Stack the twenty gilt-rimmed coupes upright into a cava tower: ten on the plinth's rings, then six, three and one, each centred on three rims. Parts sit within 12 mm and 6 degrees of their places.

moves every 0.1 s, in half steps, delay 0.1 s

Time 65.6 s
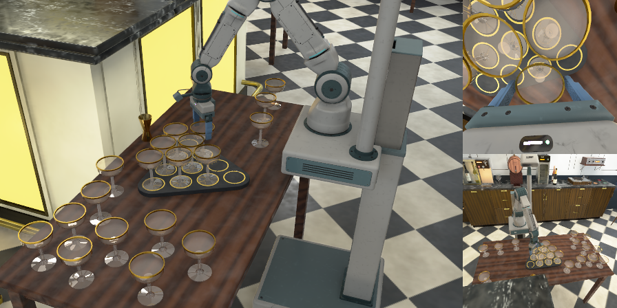C533 R474727636500600500455500589096e526597639

R501458502
R506452506500502500509
R518460521500504500500
R533474539500508500500
R546486554499520498500
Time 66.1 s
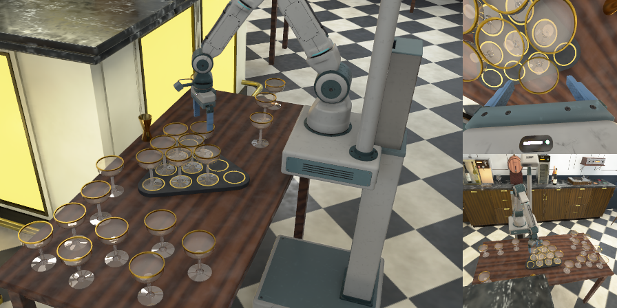C533 R476718638499600500456500590105e533592640

R553492562500530500500
R553496562500534500500
R553498560500536500500
R551500561499538498500
R551502561500536500500
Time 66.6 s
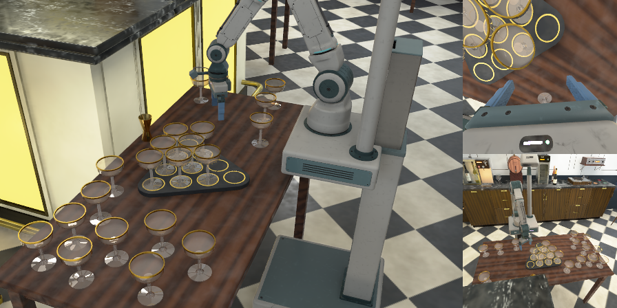C533 R489716653499600500481500598105e543588643

R551502561500536500500
R553502560500536500500
R553504560500536500500
R551504561500536500500
R550504559499538498500
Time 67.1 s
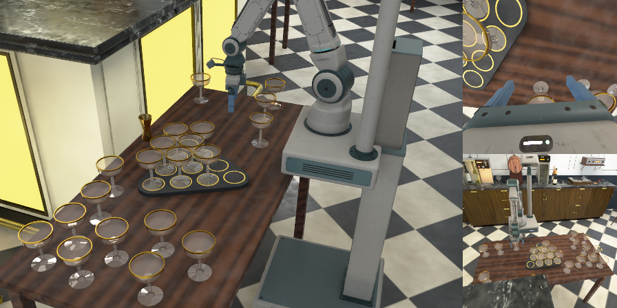C533 R504717671499600500518500598105e550586648

R550506559501538497500
R550506559502536499500
R551506561500536500500
R553508560500536500500
R553510560500536500500
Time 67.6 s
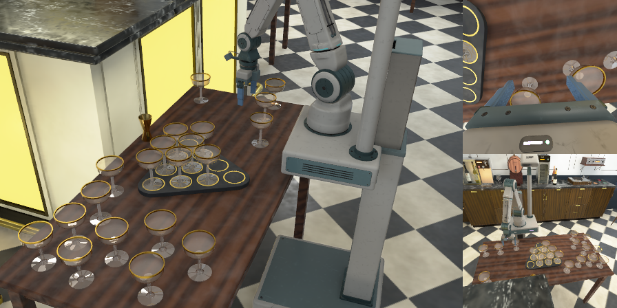C533 R518718687500600500550500587105e553586653

R551510561500536500500
R551510561500534500500
R551512561500524500500
R546514554502514499500
R534510537
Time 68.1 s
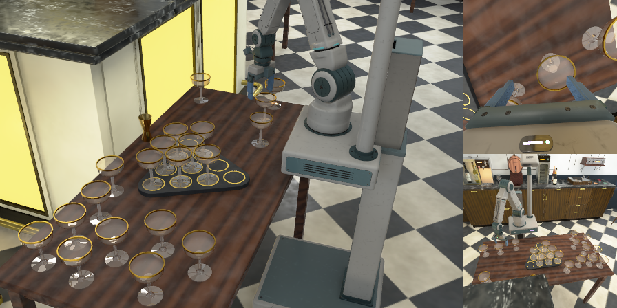C533 R530721701499600500571501570105e555588660

R520506521500502500500
hold
hold
hold
R500500500
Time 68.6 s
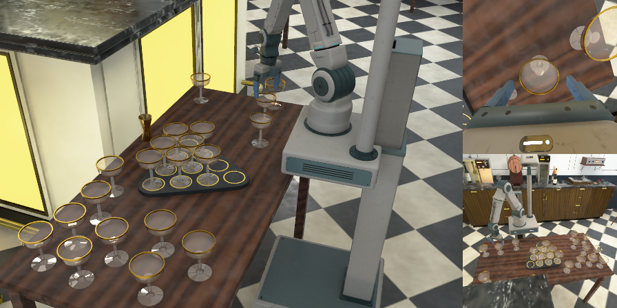C533 R535722707499600500573501568105e556589664

R498504501
R496514501
R496526499
R496538501
R498540501
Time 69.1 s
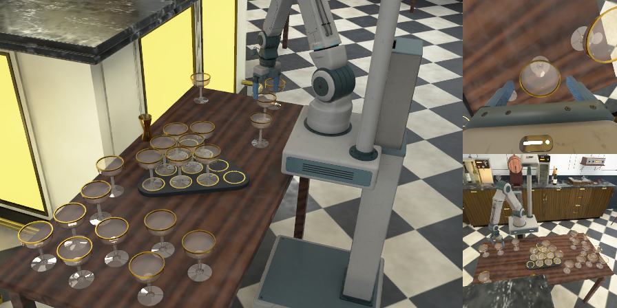C533 R534725707499600500573500568105e554591666

R500530500
R500518500
hold
R500502500
R500500500500500500477
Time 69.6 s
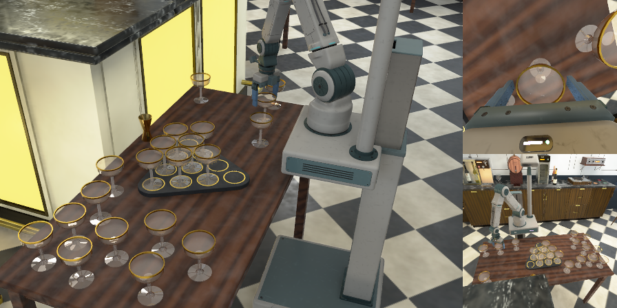C533 R534732707500600500573500568105e551594671

hold
hold
hold
hold
R500490500
R499478498
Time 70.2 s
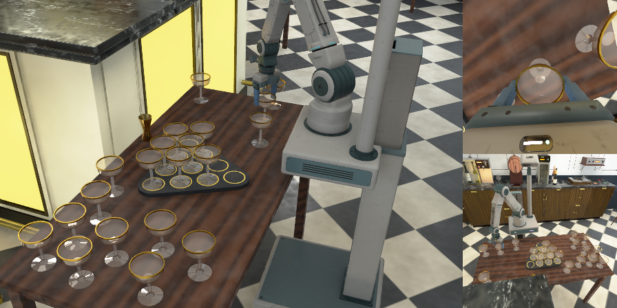C533 R534732707500600500573501568087e552594671

R486470490
R467466478500502500500
R441470464500506500500
R419476450500510500500
R407482441500514500500
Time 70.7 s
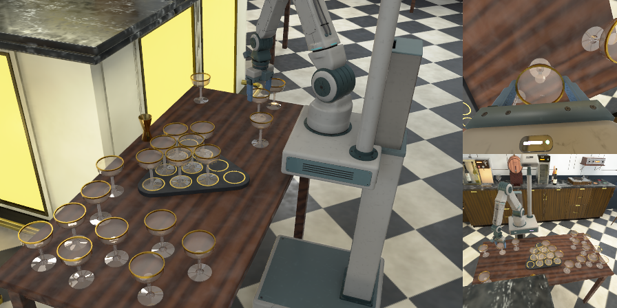C533 R523724700500600500576500565087e549591661

R404484438500514500500
R404486438500514500500
R404488438500516500500
R404490438498516501500
R404494438498516501500
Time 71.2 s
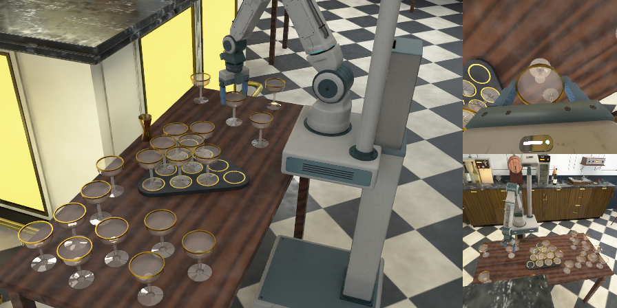C533 R499721685500600500584500555087e540591651

R406496437501516502500
R405496436501514502500
R405498436500514500500
R407502435498516501500
R414506437498512501500
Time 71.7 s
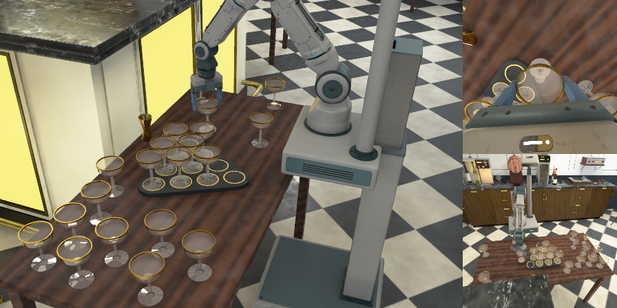C533 R472721666500600500591500541087e525598638

R425508444500508500500
R445508458
R467508473
R485504488
hold
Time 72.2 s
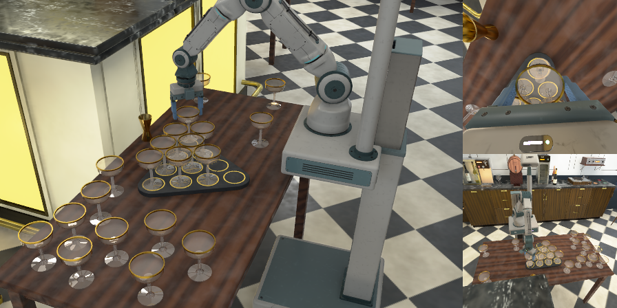C533 R459723657501600500593499538087e518603633

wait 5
R501498502
hold
hold
hold
R501508497
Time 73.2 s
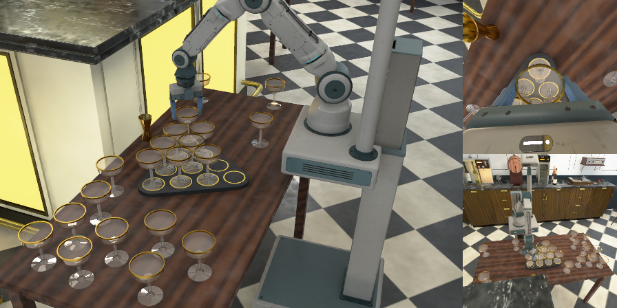C533 R459723657500600500593500538087e518603633

R501516496
R500520494
R501516496
R501512497
R499508498
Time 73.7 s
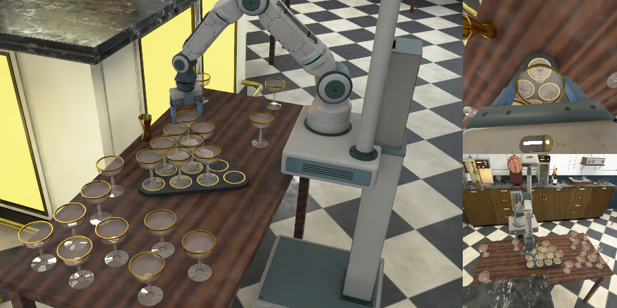C533 R459727656500600500593500538087e516605633

R500504500
hold
hold
R500498500
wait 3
R500500500500500500510
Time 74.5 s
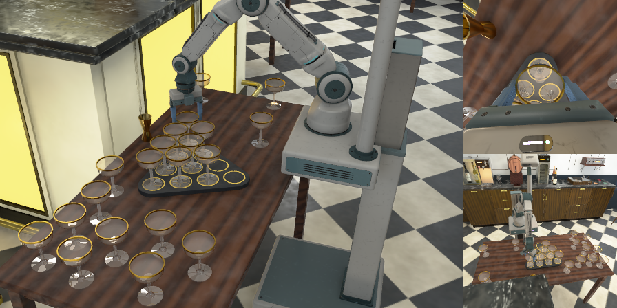C533 R459728656500600500593500538087e516605633

R500500500500500500509
hold
hold
hold
R500492500
R500480500
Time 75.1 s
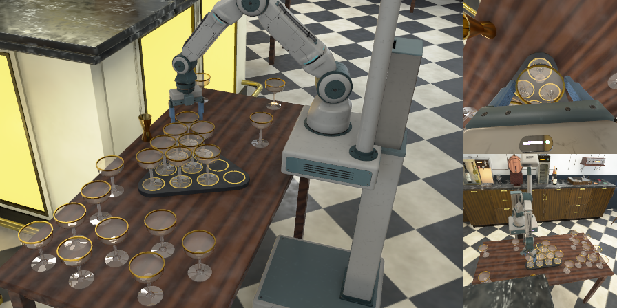C533 R459727656500600500593500538096e516605633

R500464500
R501450504501500502509
R503454522
R505468545500498500500
R505482575499490498500
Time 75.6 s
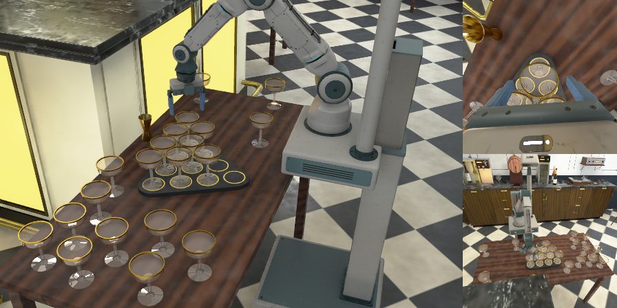C533 R459717660499600500592500538105e521601634

R506490597499482498500
R508496607500478500500
R507498610500476500500
R507500610500474500500
R507502612500474500500
